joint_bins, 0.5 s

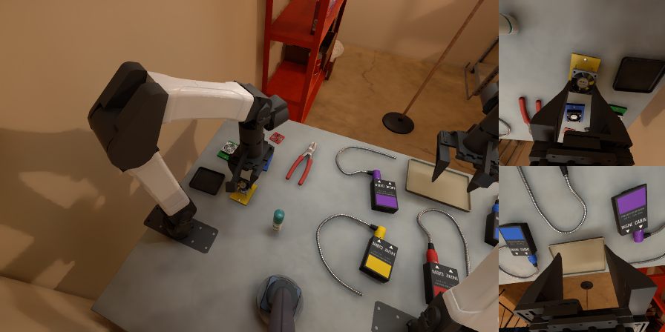R joints 1 27 72 84 91 1, 398 -295 119, -4 -2 -100, -1 100 -2, 75. L joints 28 -5 125 60 89 24, 229 189 55, 0 -1 -100, 6 100 -1, 40. Camera -94 30 635, 53 24 -81, 41 -91 0

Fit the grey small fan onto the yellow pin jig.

128 128 128 128 128 128 255 131 128 132 123 128 134 119
